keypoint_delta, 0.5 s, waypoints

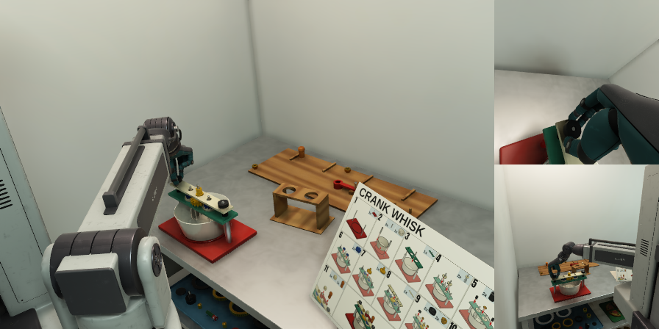R -288 689 1264, -1 100 -1, 9 1 100, 21, tips 14 27 122, 24 64 123, 6 64 123, -8 30 75, -17 31 66. Base. Camera 1701, -5 47 88, 99 11 0

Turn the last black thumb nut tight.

R499500500483499534523499473t504517495i499493498m499491496r500498493l501499495 B500500500
